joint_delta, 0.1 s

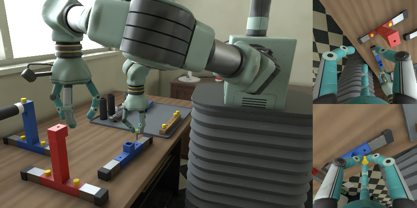R joints 84 2 -91 96 -130 109 42, 416 85 896, -1 0 -100, -95 -31 1, 10, tips 0 -12 145, 12 6 145, -12 7 145. L joints 121 61 -111 98 -113 116 -12, 468 393 1061, 0 0 -100, 99 -14 0, 57, tips 0 37 146, 31 -19 146, -31 -18 146. Torso joints 352. Base. Camera 132 866 1280, 24 -92 -32, -96 -26 2

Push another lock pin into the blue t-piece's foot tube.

R495499498499496494502519t500527481i466481469m535480469 L500500500500500500500499t500500500i500500500m501500500 B500500500
